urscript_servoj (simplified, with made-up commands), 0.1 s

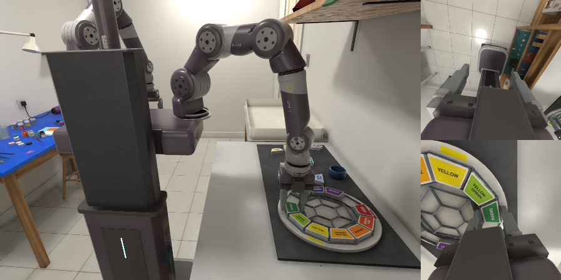R joints 115 39 38 90 0 14 65, -90 -515 863, 0 0 -100, 0 100 0, 46. L joints -22 13 24 118 0 25 22, 342 71 1023, 0 0 -100, 0 -100 0, 94. Torso joints 794. Base. Camera -718 -346 1342, 92 12 -38, 11 -99 -4
right: servoj([2.0045, 0.6799, 0.6645, 1.5636, 0.0017, 0.2373, 1.1401])
right: rq_move(131)
left: servoj([-0.3905, 0.2274, 0.4232, 2.0549, 0.0024, 0.4348, 0.3881])
left: rq_move(0)
set_torso([0.794])
set_base([0.000, 0.000, 0.0000])

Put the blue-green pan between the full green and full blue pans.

right: servoj([2.0057, 0.6721, 0.6636, 1.5688, 0.0018, 0.2409, 1.1390])
right: rq_move(117)
set_base([0.000, 0.000, -0.0001])
